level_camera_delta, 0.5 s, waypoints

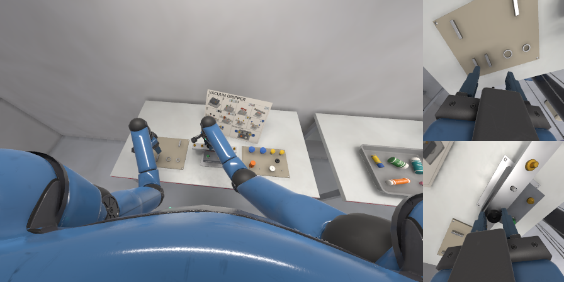R -15 778 432, 0 100 0, 61 0 -79, 36. L -337 751 397, 0 100 0, 81 0 -58, 59. Base. Head 6 59. Camera 894, 0 86 51, 100 0 0

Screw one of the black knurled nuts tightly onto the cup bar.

R500501500499381500500 B500500500
